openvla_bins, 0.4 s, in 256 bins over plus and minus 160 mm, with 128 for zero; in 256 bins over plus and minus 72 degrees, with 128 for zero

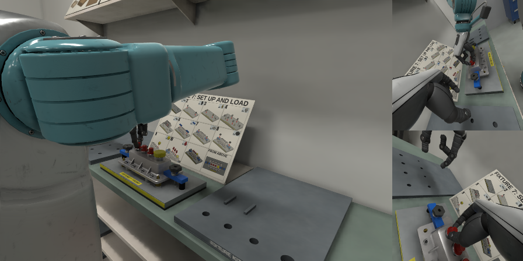R -198 42 778, -5 96 26, 22 -25 95, 3, tips 16 33 124, 16 58 125, 6 45 63. L -343 -56 874, -3 97 25, -99 -6 12, 30, tips 15 -16 124, 15 -78 125, 7 -44 74. Base. Camera 355, 4 -97 -25

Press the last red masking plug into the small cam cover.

127 135 129 127 126 127 16 127 116 131 127 139 131 128 128 128 128 128 128 128 128 128 78 128 128 128 128 128 128 128 128 128 128 128 128
